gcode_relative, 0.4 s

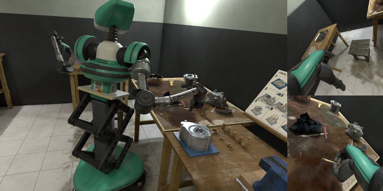R 219 -522 54, -2 20 -98, 100 -4 -3, 0, tips 17 37 106, 19 51 107, 7 45 64, -10 42 58, -21 41 52. L 241 677 226, 0 0 -100, -100 0 0, 96, tips 15 12 123, 21 -106 124, 4 -106 125, -13 -107 122, -28 -104 102. Base. Camera -838 -746 581, 81 44 -39, 50 -86 6

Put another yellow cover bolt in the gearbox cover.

T1 G91 G1 X-15.7 Y-30.2 Z59.5 A-8.3 B4.1 C-5.7 S0.0
